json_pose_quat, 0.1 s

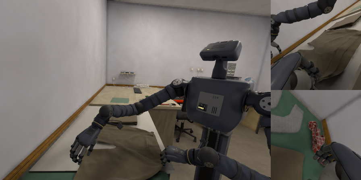R 721 -259 108, 25 -12 -96, 83 53 15, 50, tips 15 15 125, 21 79 126, 4 79 126, -13 80 121, -27 82 110. L 366 -62 53, -4 -42 -91, -36 85 -38, 0, tips 10 -51 120, 21 -56 126, 4 -59 128, -13 -47 122, -28 -49 109. Base. Camera 871 258 532, -62 -76 -20, -78 63 6
{"right": {"position": [0.721, -0.259, 0.108], "rotation": [0.140, 0.483, 0.864, 0.008], "gripper": 0.050, "thumb": [0.015, 0.015, 0.125], "index": [0.021, 0.079, 0.126], "middle": [0.004, 0.079, 0.126], "ring": [-0.013, 0.080, 0.121], "little": [-0.027, 0.082, 0.110]}, "left": {"position": [0.366, -0.062, 0.053], "rotation": [0.061, 0.177, -0.960, 0.207], "gripper": 0.000, "thumb": [0.010, -0.051, 0.120], "index": [0.021, -0.056, 0.126], "middle": [0.004, -0.059, 0.128], "ring": [-0.013, -0.047, 0.122], "little": [-0.028, -0.049, 0.109]}, "base": [0.000, 0.000, 0.000]}

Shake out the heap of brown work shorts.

{"right": {"position": [0.743, -0.230, 0.105], "rotation": [0.144, 0.483, 0.864, 0.004], "gripper": 0.051, "thumb": [0.015, 0.014, 0.125], "middle": [0.004, 0.080, 0.126]}, "left": {"thumb": [0.020, -0.073, 0.107], "index": [0.020, -0.033, 0.116], "middle": [0.005, -0.043, 0.120]}}
